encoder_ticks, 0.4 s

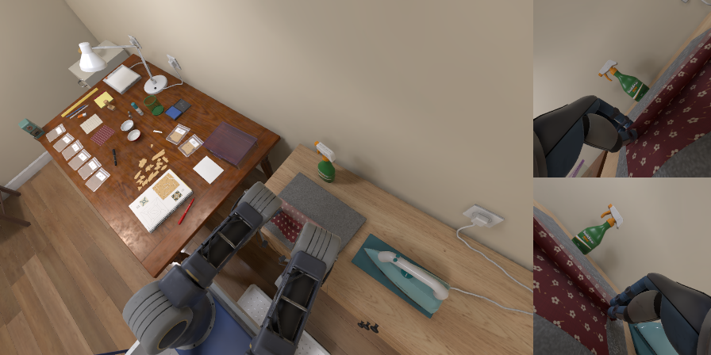R joints -12 90 13 113 19 -99 -5, 643 -2 45, 59 -4 -81, 81 -4 59, 0, tips 12 31 106, 18 42 105, 3 40 105, -11 38 102. L joints 0 93 -20 113 -8 -101 17, 653 226 42, 59 -4 -81, -80 5 -59, 0, tips 14 -29 104, 19 -40 105, 3 -37 104, -10 -38 102. Torso joints 731. Camera 447 -153 1091, 24 44 -87, 64 -75 -20
1908,3072,2193,3339,2260,920,1988,0,12,31,106,18,42,105,3,40,105,-11,38,102,2043,3106,1822,3328,1963,903,2243,0,14,-29,104,19,-40,105,3,-37,104,-10,-38,102,731

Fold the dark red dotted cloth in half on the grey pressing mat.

1899,3094,2190,3329,2262,884,1995,0,14,47,100,16,32,101,3,38,104,-11,39,102,2050,3127,1828,3318,1971,870,2235,0,14,-38,101,17,-33,102,3,-35,103,-10,-38,102,731
